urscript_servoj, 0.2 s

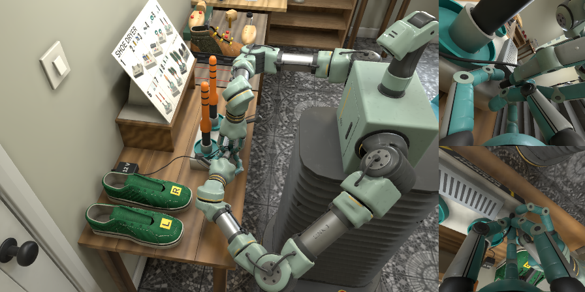R joints 84 13 -79 105 -141 125 133, 445 3 107, 7 0 -100, -6 100 0, 3, tips 0 -9 147, 6 3 147, -11 6 147. L joints 47 38 -61 97 -64 58 -95, 446 -1 87, -13 -97 -18, -6 -18 98, 35, tips 0 -28 102, 21 -11 137, -21 -11 138. Torso joints 266. Base. Camera 369 772 951, 10 -67 -73, -99 -15 1
servoj([1.4605, 0.2328, -1.3861, 1.8409, -2.4694, 2.1804, 2.3277]) # right
rq_move(250) # right
set_thumb([0.000, -0.009, 0.147]) # right
set_index([0.006, 0.003, 0.147]) # right
set_middle([-0.011, 0.006, 0.147]) # right
servoj([0.8246, 0.6686, -1.0701, 1.6898, -1.1191, 1.0191, -1.6574]) # left
rq_move(193) # left
set_thumb([0.000, -0.028, 0.102]) # left
set_index([0.021, -0.011, 0.137]) # left
set_middle([-0.021, -0.011, 0.138]) # left
set_torso([0.266])
set_base([0.000, 0.000, 0.0000])

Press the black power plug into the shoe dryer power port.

servoj([1.4600, 0.2328, -1.3870, 1.8407, -2.4701, 2.1798, 2.3276]) # right
rq_move(226) # right
set_thumb([0.000, 0.013, 0.133]) # right
set_index([-0.021, -0.012, 0.124]) # right
set_middle([0.017, -0.010, 0.125]) # right
servoj([0.8247, 0.6684, -1.0702, 1.6883, -1.1193, 1.0194, -1.6576]) # left
rq_move(185) # left
set_thumb([0.000, -0.028, 0.100]) # left
set_index([0.023, -0.014, 0.141]) # left
set_middle([-0.023, -0.013, 0.141]) # left
set_base([0.000, 0.000, 0.0001])
